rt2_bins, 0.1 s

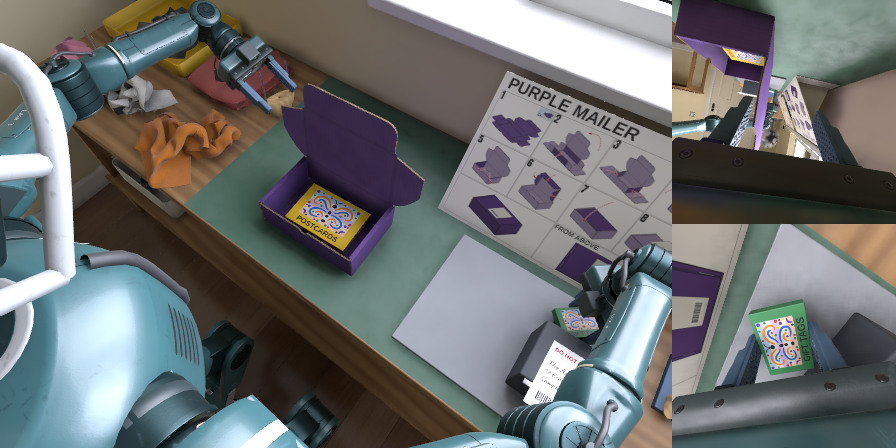R 579 -458 761, 1 -1 -100, -75 -67 0, 53. L 584 257 890, 2 -87 -50, 100 2 1, 70. Base. Camera 147 -280 1480, 38 35 -85, 63 -78 -4

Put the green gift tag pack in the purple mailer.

0 128 128 134 128 128 128 154 128 128 128 128 128 128 93 128 128 128
